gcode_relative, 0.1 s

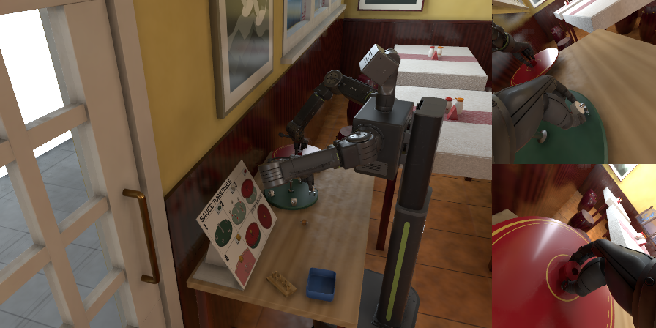R 507 -312 56, 0 0 -100, 3 -100 0, 31, tips 13 17 104, 21 60 105, 6 61 105, -9 36 47, -18 35 43. L 316 -13 56, -24 -5 -97, -23 97 1, 12, tips 13 -23 105, 13 -57 105, 5 -38 54, -8 -36 48, -18 -35 43. Base. Camera -182 1426 994, 44 -76 -47, -87 -49 -3

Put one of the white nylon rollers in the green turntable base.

T1 G91 G1 X0.0 Y0.0 Z0.0 A0.0 B0.0 C0.0 S15.7
T2 G91 G1 X0.5 Y0.3 Z-0.7 A0.0 B0.0 C0.0 S0.0
